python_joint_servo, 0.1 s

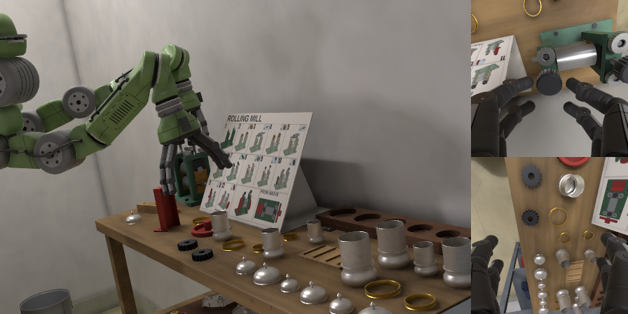R joints 45 -24 93 57 119 149 74, 380 -500 183, 14 -15 -98, 99 1 14, 126, tips 18 -74 147, 18 74 147, -18 74 147, -18 -74 147. L joints -23 37 56 17 48 -133 -31, 628 -33 203, 10 -3 -99, 21 98 0, 40, tips 18 28 146, 18 -28 146, -18 -27 146, -18 28 146. Torso joints 699. Base. Camera -193 -1706 430, 48 86 -16, 84 -51 -17
right.servo_j([0.790, -0.422, 1.619, 0.989, 2.076, 2.601, 1.285])
right.gripper.move(0.126)
right.move_thumb(0.018, -0.074, 0.147)
right.move_index(0.018, 0.074, 0.147)
right.move_middle(-0.018, 0.074, 0.147)
right.move_ring(-0.018, -0.074, 0.147)
left.servo_j([-0.405, 0.652, 0.984, 0.301, 0.833, -2.313, -0.535])
left.gripper.move(0.040)
left.move_thumb(0.018, 0.028, 0.146)
left.move_index(0.018, -0.028, 0.146)
left.move_middle(-0.018, -0.027, 0.146)
left.move_ring(-0.018, 0.028, 0.146)
torso.move(0.699)
base.move(0.000, 0.000, 0.000)

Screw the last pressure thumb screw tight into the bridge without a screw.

right.servo_j([0.790, -0.420, 1.613, 0.994, 2.075, 2.603, 1.283])
left.servo_j([-0.412, 0.662, 0.984, 0.281, 0.799, -2.335, -0.040])
left.move_thumb(0.018, 0.029, 0.146)
left.move_middle(-0.018, -0.027, 0.147)
